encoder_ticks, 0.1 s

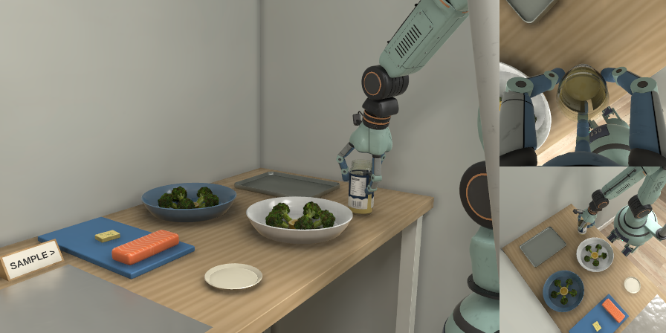R joints 23 -14 136 -2 28 139, 307 -152 934, 27 -21 -94, -91 -38 -17, 58, tips 0 -36 147, 32 18 147, -33 19 147. Torso joints 155. Base. Camera -208 927 1238, 61 -76 -23, -78 -62 -1
2306,1890,3597,2020,2371,3633,58,0,-36,147,32,18,147,-33,19,147,155,0,0,2048

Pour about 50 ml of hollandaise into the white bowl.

2306,1890,3597,2020,2371,3632,42,0,-26,143,20,12,142,-19,11,142,155,0,0,2048
